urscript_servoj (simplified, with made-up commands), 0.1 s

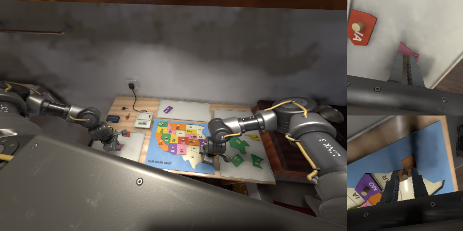R joints 74 10 -121 114 -65 -27 103, 333 -108 33, 0 -1 -100, -100 2 0, 24. L joints 67 69 -123 123 -45 -34 -115, 258 415 28, 0 0 -100, -92 -39 0, 10. Torso joints 806. Base. Camera 118 19 730, 53 15 -83, 27 -96 0
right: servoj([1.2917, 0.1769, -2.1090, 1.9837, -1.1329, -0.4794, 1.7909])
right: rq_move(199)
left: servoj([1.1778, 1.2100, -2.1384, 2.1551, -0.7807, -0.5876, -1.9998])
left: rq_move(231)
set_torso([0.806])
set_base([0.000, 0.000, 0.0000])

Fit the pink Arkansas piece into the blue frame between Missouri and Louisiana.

right: servoj([1.3152, 0.1760, -2.0990, 2.0164, -1.1524, -0.4665, 1.8246])
left: servoj([1.2407, 1.2209, -2.1764, 2.1910, -0.8079, -0.5825, -1.9691])
left: rq_move(254)
set_base([0.000, 0.000, -0.0001])
